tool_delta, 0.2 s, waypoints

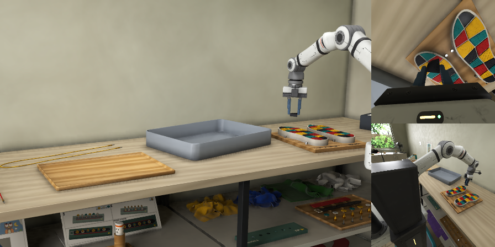R 521 364 2224, 0 100 0, 97 1 -25, 33. Base. Camera 492, 0 19 98, 100 -1 0

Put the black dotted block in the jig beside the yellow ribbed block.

R532527500500501519496 B500500500
